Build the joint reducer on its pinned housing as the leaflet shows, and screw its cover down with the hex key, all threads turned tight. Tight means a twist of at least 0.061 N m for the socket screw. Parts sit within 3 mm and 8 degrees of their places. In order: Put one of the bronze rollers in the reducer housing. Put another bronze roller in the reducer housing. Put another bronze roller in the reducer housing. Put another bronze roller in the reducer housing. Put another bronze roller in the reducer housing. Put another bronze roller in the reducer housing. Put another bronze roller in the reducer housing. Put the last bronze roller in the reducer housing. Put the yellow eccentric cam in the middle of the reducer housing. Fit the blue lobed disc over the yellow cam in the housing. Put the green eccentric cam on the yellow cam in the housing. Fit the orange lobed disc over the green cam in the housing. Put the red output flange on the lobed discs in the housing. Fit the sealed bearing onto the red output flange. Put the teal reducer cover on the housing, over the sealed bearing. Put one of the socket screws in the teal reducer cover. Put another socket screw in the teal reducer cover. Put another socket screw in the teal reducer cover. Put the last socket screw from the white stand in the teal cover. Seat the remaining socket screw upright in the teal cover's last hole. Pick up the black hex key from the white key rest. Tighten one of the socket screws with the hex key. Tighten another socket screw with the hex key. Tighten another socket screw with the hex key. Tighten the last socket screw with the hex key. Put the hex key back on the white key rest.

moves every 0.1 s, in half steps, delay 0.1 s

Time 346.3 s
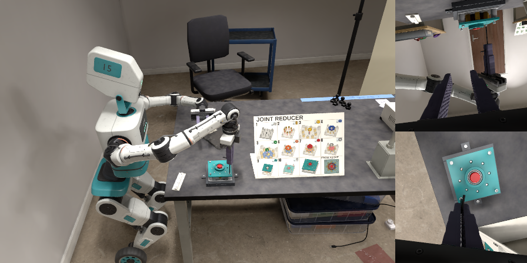C535 R525717493501600500558500581003e458673468 L496708547503501400600500503036e447728670

R498500500502616502500e496492500
R498502500502616502500
R498502502500616500500
R500502502500616502500e498494504
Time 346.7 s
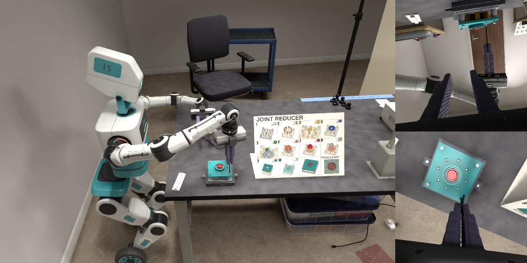C535 R525717493501600500600499506003e457672467 L496708547503501400600500503036e447728670

R500502502502614502500
R500502502500614500500
R500502502500616500500e496492502
R500502500502616500500
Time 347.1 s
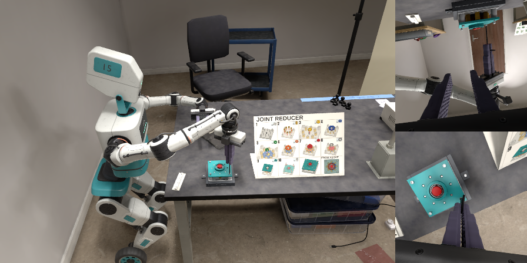C535 R525717493500600499567499426003e457671468 L496708547503501400600500503036e447728670

R500502500502616500500
R500502500502616500500e496490502
R500502502500616500500
R500502502500616500500
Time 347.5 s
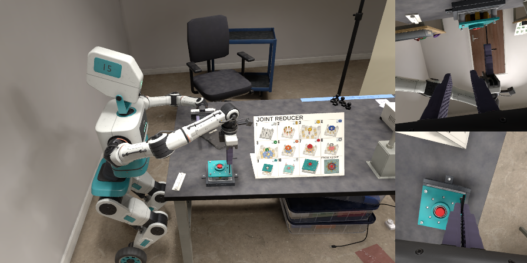C535 R525717493500600500485500401003e456669469 L496708547503501400600500503036e447728670

R500502500500616500500e496490502
R500502500502616500500
R500502500500616500500
R502502500500614502500e499490510
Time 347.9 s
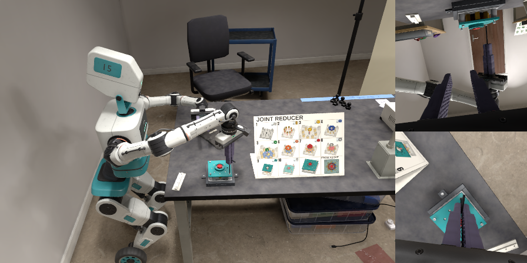C535 R525717493501600500414500450003e455667469 L496708547503501400600500503036e447728670

R502502500500614502500
R500502500500616500500
R500502500500616500500e494488504
R500502500500616500500
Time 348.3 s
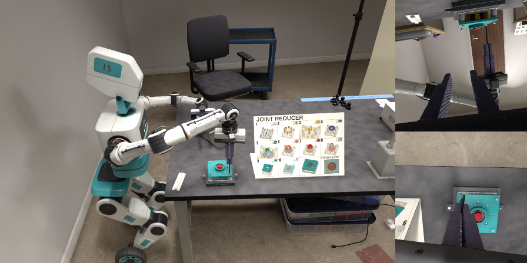C535 R525717493500600500406500535003e455665471 L496708547503501400600500503036e447728670

R500500500500606500500
R500490500500560500500
R500482500500504500500
R498480500500446500500
